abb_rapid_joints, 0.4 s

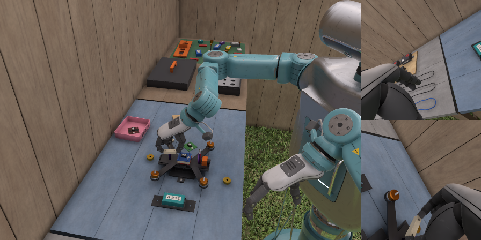R joints 95 37 -87 107 46 -95 76, 570 -195 108, -2 -21 -98, 98 -21 2, 24, tips 15 19 124, 15 72 125, 6 44 64. L joints 93 50 -55 140 69 -109 78, 425 187 227, 0 0 -100, -100 0 0, 96, tips 15 12 123, 21 -106 124, 4 -106 125. Torso joints 228. Base. Camera 737 564 744, -22 -80 -55, -97 25 1
T_ROB_R: MoveAbsJ [95.5,37.2,-87.3,107.4,45.7,-94.8,76.1], vmax, fine, tool0;
T_ROB_R: g_MoveTo 23.9;
T_ROB_R: Set_thumb [15.0,19.1,124.4];
T_ROB_R: Set_index [14.6,71.7,125.4];
T_ROB_R: Set_middle [6.1,44.3,64.3];
T_ROB_L: MoveAbsJ [92.6,50.2,-55.1,140.3,69.4,-108.6,77.8], vmax, fine, tool0;
T_ROB_L: g_MoveTo 96.0;
T_ROB_L: Set_thumb [15.2,12.0,123.1];
T_ROB_L: Set_index [21.2,-105.7,124.2];
T_ROB_L: Set_middle [4.1,-106.2,125.3];
Set_torso [227.5];
Set_base [0.0,0.0,0.0];

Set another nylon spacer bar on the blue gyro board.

T_ROB_R: MoveAbsJ [97.2,34.2,-90.8,112.6,49.9,-106.3,94.9], vmax, fine, tool0;
T_ROB_R: g_MoveTo 8.5;
T_ROB_R: Set_thumb [15.2,26.2,123.4];
T_ROB_R: Set_index [16.1,64.4,124.4];
T_ROB_R: Set_middle [6.1,44.3,64.2];
T_ROB_L: MoveAbsJ [92.6,50.2,-55.1,140.3,69.3,-108.7,77.9], vmax, fine, tool0;
